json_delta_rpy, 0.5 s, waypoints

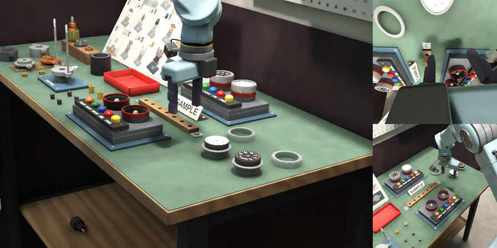R 570 -164 88, -1 0 -100, -97 -24 1, 56. Camera -102 -1146 496, 52 78 -36, 84 -55 3

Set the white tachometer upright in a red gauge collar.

{"arm": {"position": {"x": 19.8, "y": -76.2, "z": -27.6}, "rotation": {"roll": 0.0, "pitch": -0.4, "yaw": 2.2}}}
